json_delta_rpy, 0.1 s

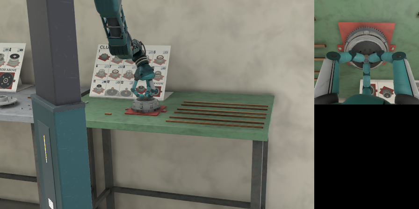R 408 286 912, 0 0 -100, -17 99 0, 13, tips 0 -15 135, 12 7 134, -13 7 135. Base. Camera -596 -1363 1404, 53 81 -26, 83 -55 -3

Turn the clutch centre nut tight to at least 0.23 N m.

{"arm": {"grip": 0.00, "thumb": {"thumb_x": 0.0, "thumb_y": -2.9, "thumb_z": 2.0}, "index": {"index_x": 3.1, "index_y": 2.0, "index_z": 2.1}, "middle": {"middle_x": -4.0, "middle_y": 3.0, "middle_z": 3.0}}}
